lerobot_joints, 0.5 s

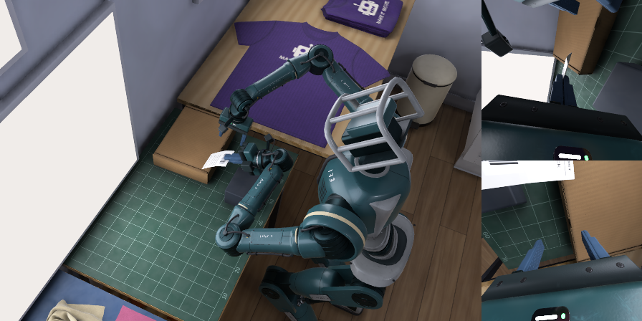R joints 111 24 -117 88 -76 70 -35, 526 -108 125, 12 0 -99, 99 7 12, 74. L joints 62 15 -75 122 3 -109 -13, 477 15 170, 88 4 -47, -47 -1 -88, 0. Torso joints 266. Base. Camera 28 1007 1579, 23 -56 -79, -89 -45 6
{"right_j1.pos": 110.8, "right_j2.pos": 24.1, "right_j3.pos": -116.9, "right_j4.pos": 88.1, "right_j5.pos": -75.8, "right_j6.pos": 69.8, "right_j7.pos": -35.5, "right_grip.pos": 67, "left_j1.pos": 61.7, "left_j2.pos": 15.4, "left_j3.pos": -75.3, "left_j4.pos": 121.8, "left_j5.pos": 3.0, "left_j6.pos": -108.8, "left_j7.pos": -12.8, "left_grip.pos": 0, "t1.pos": 266.1, "forward.pos": 0.0, "left.pos": 0.0, "turn_left.pos": 0.0}

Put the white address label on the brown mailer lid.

{"right_j1.pos": 110.7, "right_j2.pos": 24.0, "right_j3.pos": -116.9, "right_j4.pos": 88.0, "right_j5.pos": -75.8, "right_j6.pos": 69.8, "right_j7.pos": -35.6, "right_grip.pos": 67, "left_j1.pos": 61.7, "left_j2.pos": 15.4, "left_j3.pos": -75.3, "left_j4.pos": 121.7, "left_j5.pos": 3.0, "left_j6.pos": -108.7, "left_j7.pos": -12.8, "left_grip.pos": 0, "t1.pos": 266.0, "forward.pos": 44.0, "left.pos": 0.0, "turn_left.pos": 0.0}
